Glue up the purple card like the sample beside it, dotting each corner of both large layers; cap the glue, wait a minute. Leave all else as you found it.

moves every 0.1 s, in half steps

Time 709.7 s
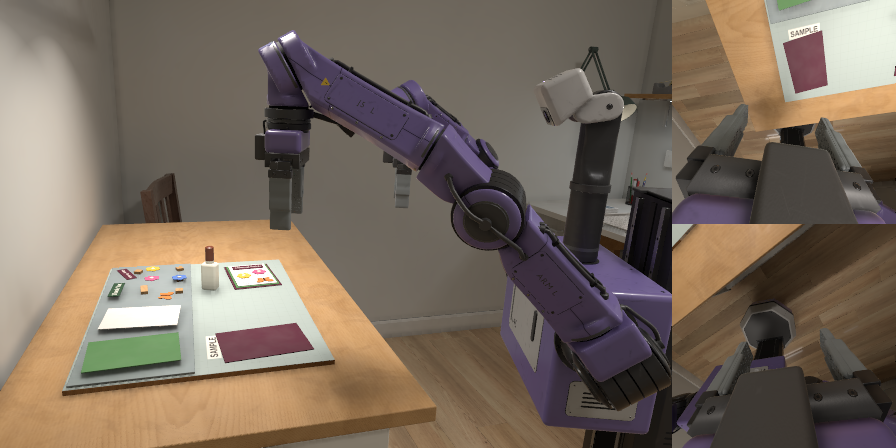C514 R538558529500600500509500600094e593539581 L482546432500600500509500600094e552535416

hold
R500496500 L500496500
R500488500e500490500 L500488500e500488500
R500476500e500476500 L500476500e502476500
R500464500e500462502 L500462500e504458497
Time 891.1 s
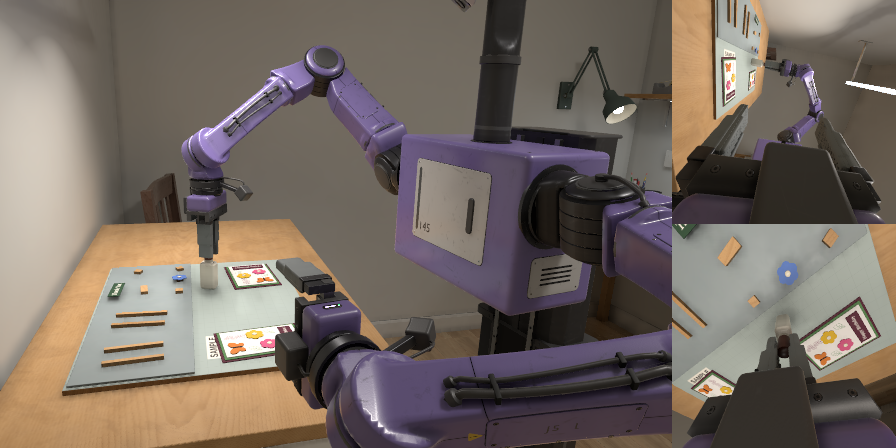C514 R435585505500600499517501599017e491488551 L487559384458500591499400500094e593542338

R500502500
R500504500
R500506500
R500506500
R500508500
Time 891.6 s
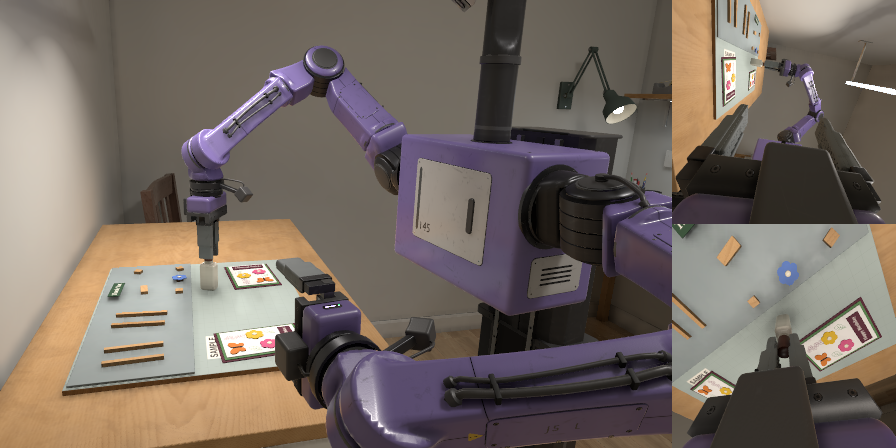C514 R435586505500600499517500599017e491488551 L487559384458500591499400500094e593542338

R500500500
hold
hold
hold
hold
hold
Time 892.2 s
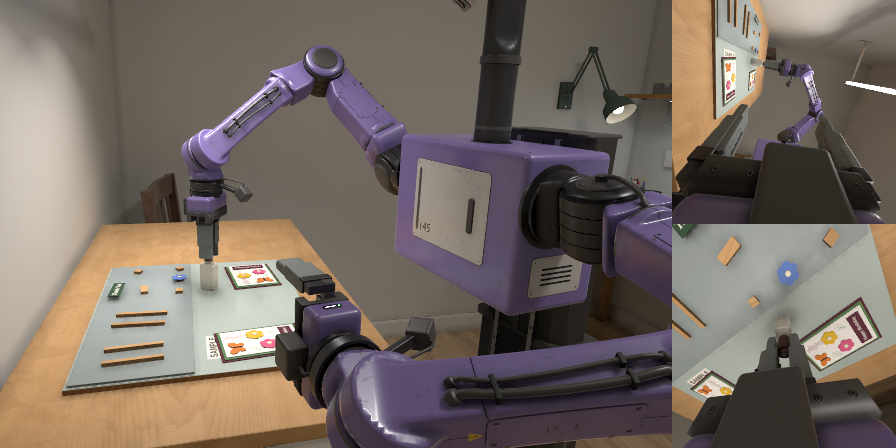C514 R435586505500600499517500599017e491488551 L487559384458500591499400500094e593542338

R500500500500500500523
hold
hold
hold
R500494500
R500480500
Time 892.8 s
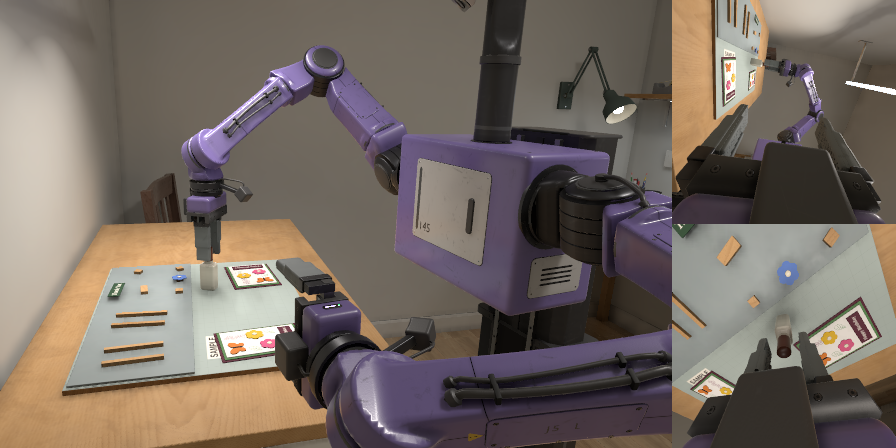C514 R435585505500600499517500599040e491488551 L487559384458500591499400500094e593542338

R500458502500498502500
R498424504500496500500
R493404511500486500500e534484519
R480410526500462500500e521502532
R467434543500438500540e506526546
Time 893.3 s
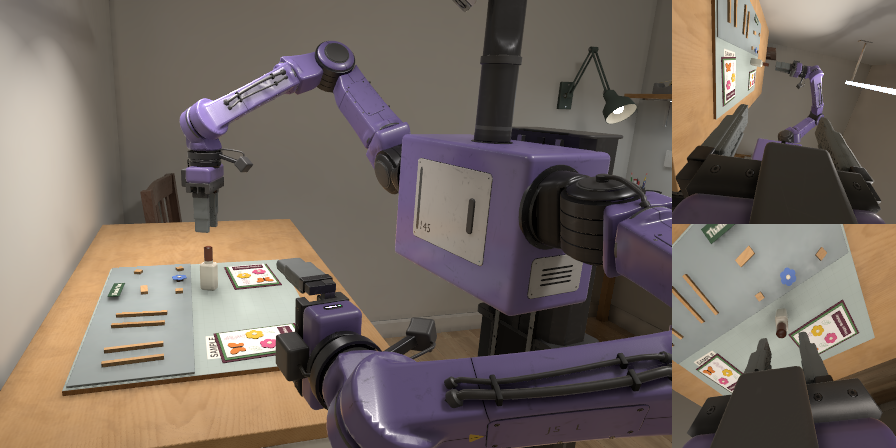C514 R433570507500600499505501600042e496485554 L487559384458500591500400500094e593542338

R456462556502422500540e492542549
R454480556502422500537
R463490545502438500500
R476494528500458500500
R489496513500478500500
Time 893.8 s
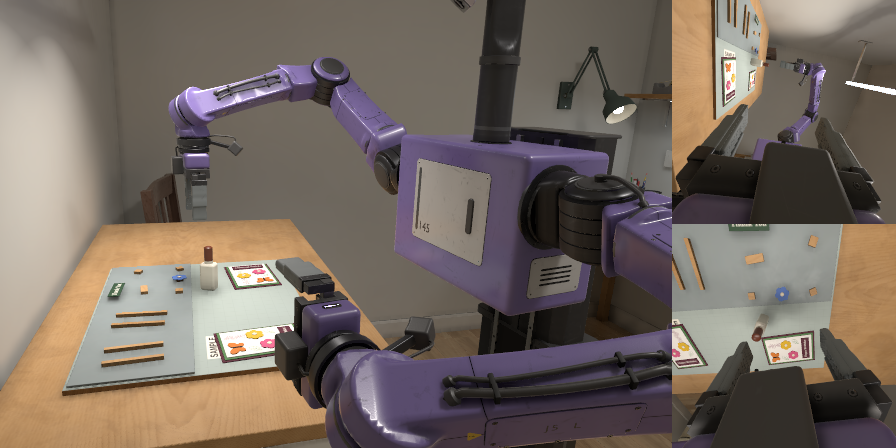C514 R426566517500600500461500592094e494493562 L487559384458500591499400500094e593543338

hold
hold
hold
hold
hold
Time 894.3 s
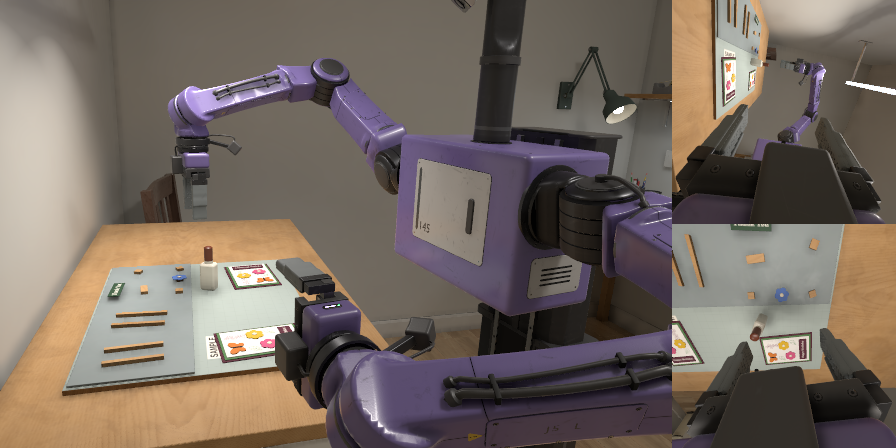C514 R425566517500600500457500590094e494493562 L487559384458500591499400500094e593543338

hold
hold
hold
hold
hold
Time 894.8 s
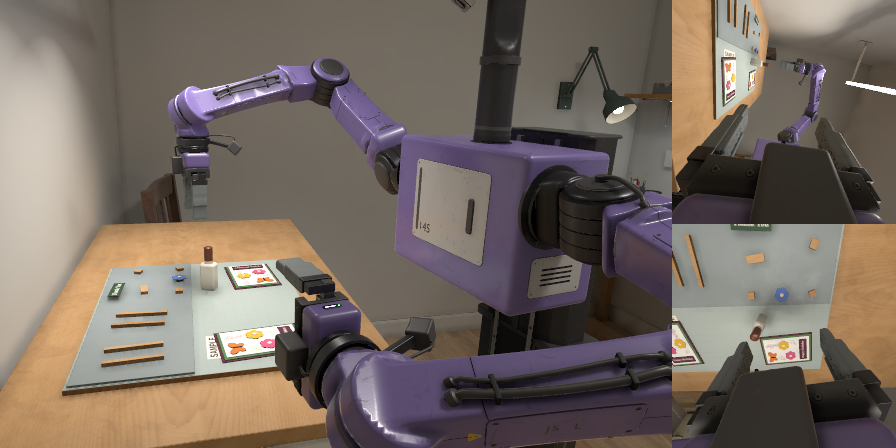C514 R425566517500600500457500590094e494493562 L487559384458500591499400500094e593543338

hold
hold
hold
hold
hold
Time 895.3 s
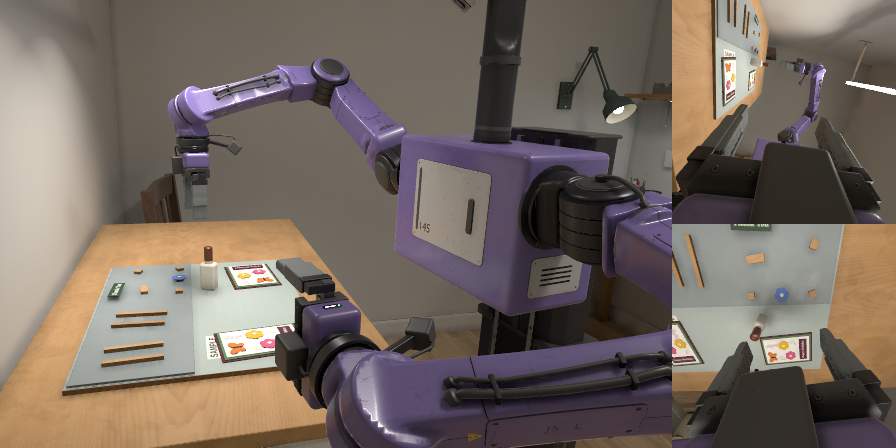C514 R425565517500600500457500590094e494493562 L487559384458500591499400500094e593543338

hold
hold
hold
hold
hold
